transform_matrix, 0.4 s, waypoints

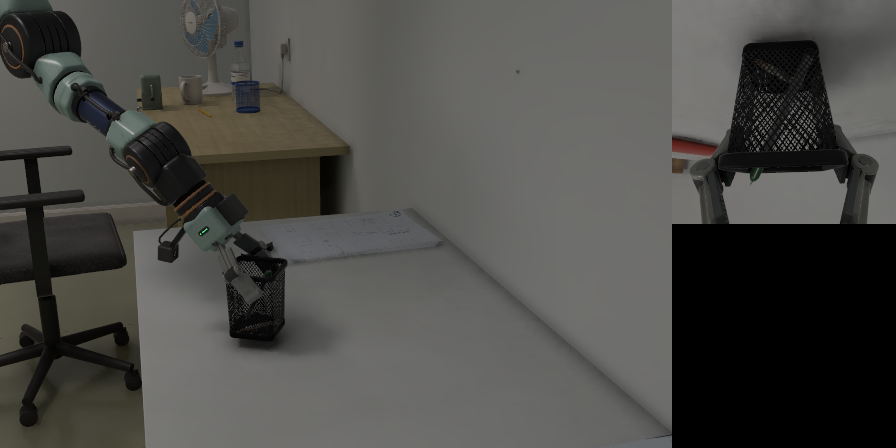R 474 418 90, 30 56 -77, -88 47 0, 75. Base. Camera 1544 256 536, -92 23 -32, 25 97 -1
matrix: -0.364 -0.881 0.301 0.474 -0.677 0.473 0.564 0.418 -0.639 0.001 -0.769 0.090; gripper: 0.075
base: 0.000 0.000 0.000

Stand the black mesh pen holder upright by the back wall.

matrix: -0.376 -0.872 0.315 0.382 -0.666 0.490 0.562 0.541 -0.644 0.001 -0.765 0.102; gripper: 0.069
